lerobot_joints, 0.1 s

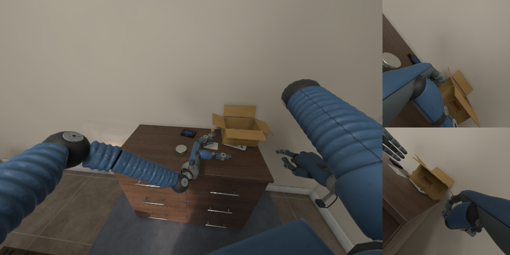R joints 99 25 -47 125 -29 107 22, 424 -703 28, 49 -20 -85, 85 -11 52, 0, tips 56 124 152, 50 176 193, 9 65 103, -18 60 95. L joints 84 0 51 94 -36 60 42, 609 -331 127, 8 -100 -4, -100 -8 -1, 154, tips 26 17 196, 37 -167 198, 7 -168 199, -22 -168 194. Torso joints 266. Camera 104 -28 634, 80 -22 -55, -26 -97 0
{"right_j1.pos": 99.3, "right_j2.pos": 25.1, "right_j3.pos": -47.4, "right_j4.pos": 124.8, "right_j5.pos": -29.3, "right_j6.pos": 107.2, "right_j7.pos": 21.7, "right_grip.pos": 0, "right_thumb_x.pos": 55.9, "right_thumb_y.pos": 123.6, "right_thumb_z.pos": 151.6, "right_index_x.pos": 49.8, "right_index_y.pos": 175.5, "right_index_z.pos": 193.2, "right_middle_x.pos": 9.4, "right_middle_y.pos": 64.6, "right_middle_z.pos": 102.9, "right_ring_x.pos": -18.2, "right_ring_y.pos": 60.5, "right_ring_z.pos": 94.7, "left_j1.pos": 83.7, "left_j2.pos": -0.4, "left_j3.pos": 51.1, "left_j4.pos": 93.8, "left_j5.pos": -35.6, "left_j6.pos": 60.1, "left_j7.pos": 42.3, "left_grip.pos": 100, "left_thumb_x.pos": 26.4, "left_thumb_y.pos": 17.5, "left_thumb_z.pos": 196.3, "left_index_x.pos": 37.5, "left_index_y.pos": -166.9, "left_index_z.pos": 198.0, "left_middle_x.pos": 6.6, "left_middle_y.pos": -168.1, "left_middle_z.pos": 199.4, "left_ring_x.pos": -22.0, "left_ring_y.pos": -168.2, "left_ring_z.pos": 193.7, "t1.pos": 266.4}

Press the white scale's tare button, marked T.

{"right_j1.pos": 101.3, "right_j2.pos": 29.3, "right_j3.pos": -49.0, "right_j4.pos": 123.8, "right_j5.pos": -33.3, "right_j6.pos": 106.8, "right_j7.pos": 19.6, "right_grip.pos": 0, "right_thumb_x.pos": 56.4, "right_thumb_y.pos": 124.0, "right_thumb_z.pos": 152.2, "right_index_x.pos": 49.8, "right_index_y.pos": 174.9, "right_index_z.pos": 193.5, "right_middle_x.pos": 9.4, "right_middle_y.pos": 64.2, "right_middle_z.pos": 103.3, "right_ring_x.pos": -18.2, "right_ring_y.pos": 60.6, "right_ring_z.pos": 94.8, "left_j1.pos": 83.8, "left_j2.pos": -0.3, "left_j3.pos": 51.1, "left_j4.pos": 93.8, "left_j5.pos": -35.7, "left_j6.pos": 60.0, "left_j7.pos": 42.4, "left_grip.pos": 100, "left_thumb_x.pos": 26.4, "left_thumb_y.pos": 17.9, "left_thumb_z.pos": 195.9, "left_index_x.pos": 37.4, "left_index_y.pos": -166.8, "left_index_z.pos": 198.0, "left_middle_x.pos": 6.6, "left_middle_y.pos": -168.3, "left_middle_z.pos": 199.3, "left_ring_x.pos": -22.0, "left_ring_y.pos": -168.5, "left_ring_z.pos": 193.6, "t1.pos": 265.5}
